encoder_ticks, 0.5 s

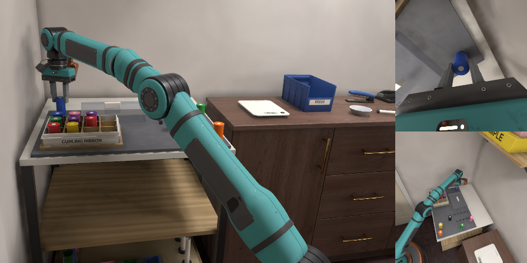R joints -22 48 37 0 95 60, 1000 385 72, 0 0 -100, 61 79 0, 35. Camera -419 592 481, 81 -47 -35, -48 -88 6
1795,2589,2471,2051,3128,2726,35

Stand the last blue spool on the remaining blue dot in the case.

1794,2588,2441,2051,3159,2728,28
